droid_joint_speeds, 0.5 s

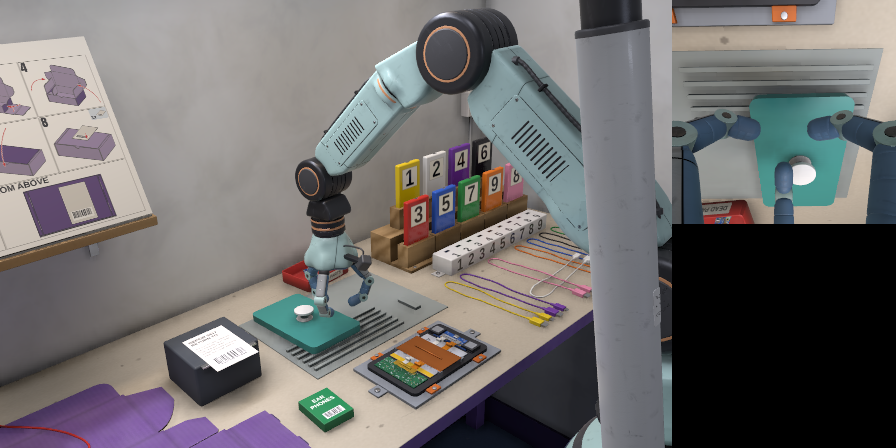R joints -4 31 94 -1 48 -53, 498 42 862, -5 0 -100, 54 84 -2, 47, tips 0 -31 132, 27 16 133, -27 16 132. Torso joints 230. Base. Camera -254 700 1426, 69 -62 -37, -68 -73 -5

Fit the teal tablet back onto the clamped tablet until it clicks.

[-0.05, 0.34, -0.61, -0.03, 0.28, 0.33, 0.67, 0.000, 0.000, 0.000, 0.000, 0.000, 0.000, 0.000, 0.000, 0.000, 0.000, 0.000, 0.000, 0.000]
